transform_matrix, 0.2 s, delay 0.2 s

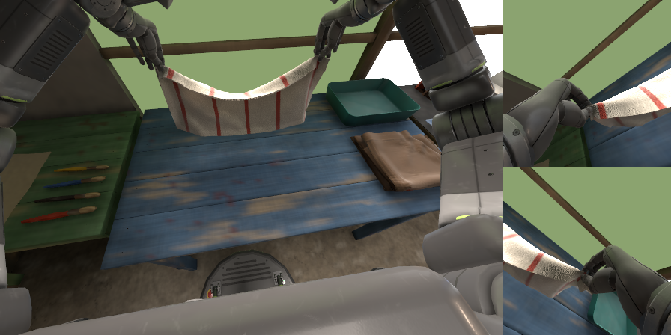R 617 -290 1102, 10 1 -99, 98 14 10, 0, tips 17 46 122, 20 60 126, 4 55 124, -12 51 121, -28 53 109. L 618 165 1099, 10 1 -99, -99 0 -10, 0, tips 16 -46 121, 17 -61 125, 4 -55 124, -12 -53 122, -28 -55 109. Base. Head -8 52. Camera 102 -11 1335, 55 -8 -83, -14 -99 1
right matrix: -0.140 0.985 0.104 0.617 0.990 0.140 0.014 -0.290 -0.001 0.105 -0.994 1.102; gripper: 0.000; thumb: 0.017 0.046 0.122; index: 0.020 0.060 0.126; middle: 0.004 0.055 0.124; ring: -0.012 0.051 0.121; little: -0.028 0.053 0.109
left matrix: 0.003 -0.995 0.100 0.618 -1.000 -0.002 0.005 0.165 -0.005 -0.100 -0.995 1.099; gripper: 0.000; thumb: 0.016 -0.046 0.121; index: 0.017 -0.061 0.125; middle: 0.004 -0.055 0.124; ring: -0.012 -0.053 0.122; little: -0.028 -0.055 0.109
base: 0.000 0.000 0.000
head: -0.139 0.908

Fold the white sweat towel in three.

right matrix: -0.140 0.985 0.104 0.617 0.990 0.139 0.016 -0.290 0.001 0.105 -0.994 1.102; thumb: 0.021 0.077 0.103; index: 0.019 0.034 0.114; middle: 0.005 0.046 0.119
left matrix: 0.003 -0.995 0.100 0.618 -1.000 -0.002 0.007 0.165 -0.007 -0.100 -0.995 1.099; thumb: 0.021 -0.075 0.103; index: 0.020 -0.037 0.115; middle: 0.005 -0.048 0.120
head: -0.141 0.908
